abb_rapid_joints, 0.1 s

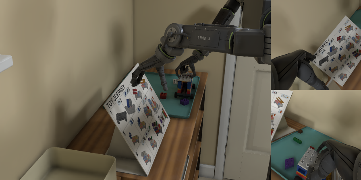R joints 71 96 -128 118 -37 -13 141, 321 -366 890, 7 38 -92, 99 -16 1, 36, tips 14 7 95, 14 72 97, 5 37 53, -8 36 47, -18 35 43. L joints 117 73 -120 121 78 -49 28, 482 259 1119, 0 0 -100, -91 42 0, 81, tips 13 10 103, 18 -89 104, 3 -90 105, -11 -90 102, -24 -88 86. Torso joints 832. Base. Camera 465 1296 1570, 6 -91 -41, -100 -6 -1
T_ROB_R: MoveAbsJ [70.7,96.0,-128.1,118.2,-36.6,-13.5,141.3], vmax, fine, tool0;
T_ROB_R: g_MoveTo 35.7;
T_ROB_R: Set_thumb [14.2,6.6,95.2];
T_ROB_R: Set_index [13.6,72.4,96.7];
T_ROB_R: Set_middle [5.3,37.3,52.7];
T_ROB_R: Set_ring [-8.5,36.3,47.4];
T_ROB_R: Set_little [-18.4,35.3,43.1];
T_ROB_L: MoveAbsJ [117.3,73.4,-120.3,121.3,78.0,-48.6,27.6], vmax, fine, tool0;
T_ROB_L: g_MoveTo 80.6;
T_ROB_L: Set_thumb [12.7,10.4,103.3];
T_ROB_L: Set_index [17.7,-89.0,104.2];
T_ROB_L: Set_middle [3.3,-89.6,105.2];
T_ROB_L: Set_ring [-10.5,-90.1,102.1];
T_ROB_L: Set_little [-23.6,-87.9,85.7];
Set_torso [832.0];
Set_base [0.0,0.0,0.0];

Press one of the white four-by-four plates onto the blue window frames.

T_ROB_R: MoveAbsJ [68.2,94.5,-127.0,117.0,-40.9,-14.4,146.5], vmax, fine, tool0;
T_ROB_R: g_MoveTo 21.0;
T_ROB_R: Set_thumb [13.8,21.5,93.5];
T_ROB_R: Set_index [14.6,57.2,93.8];
T_ROB_R: Set_middle [5.3,37.3,52.6];
T_ROB_R: Set_ring [-8.1,35.8,48.1];
T_ROB_R: Set_little [-18.2,35.4,43.1];
T_ROB_L: MoveAbsJ [117.4,73.1,-120.2,121.2,78.2,-48.8,27.7], vmax, fine, tool0;
Set_torso [830.8];
Set_base [0.0,0.1,0.0];
